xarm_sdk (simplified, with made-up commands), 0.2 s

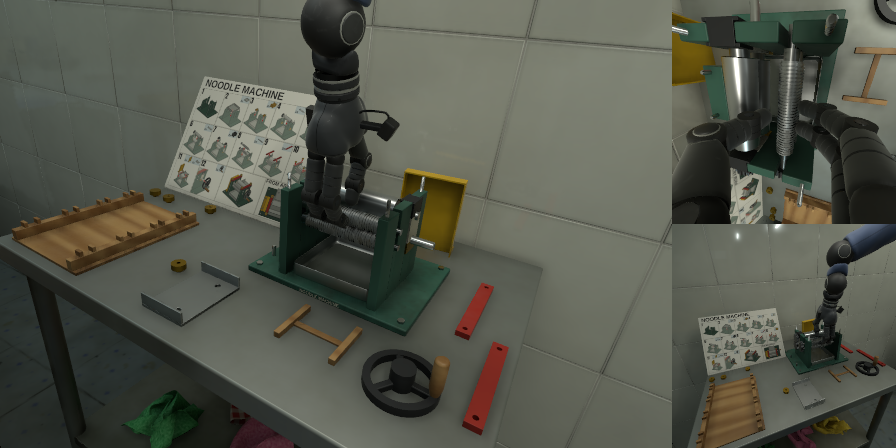R 669 -497 950, 25 -13 -96, -84 47 -28, 32, tips 0 -27 176, 15 27 179, -15 27 179. Camera 60 -482 1193, 91 -1 -42, 3 -100 8
arm.set_servo_cartesian([668.6, -497.5, 950.3, -163.8, 0.4, -119.4])
arm.set_gripper_position(177)
arm.move_thumb(0.0, -27.3, 176.1)
arm.move_index(15.2, 26.9, 178.6)
arm.move_middle(-15.2, 26.8, 178.5)

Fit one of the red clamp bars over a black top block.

arm.set_servo_cartesian([668.3, -496.8, 969.4, -163.9, 0.3, -119.4])
arm.move_thumb(0.0, -27.4, 176.1)
arm.move_index(15.2, 26.4, 178.5)
arm.move_middle(-15.2, 26.6, 178.4)
